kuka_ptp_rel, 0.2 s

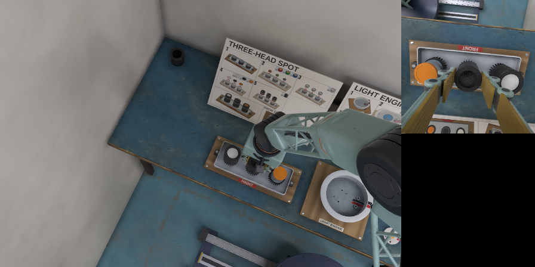R joints 36 31 125 -1 24 57, 519 -354 100, 0 0 -100, 100 -4 0, 56. Torso joints 89. Base. Camera 571 40 1412, 12 -30 -95, -92 -40 1

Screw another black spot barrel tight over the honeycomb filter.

PTP_REL {A1 -0.07, A2 0.02, A3 -0.02, A4 -0.14, A5 0.02, A6 17.53}
GRIP(46.9)
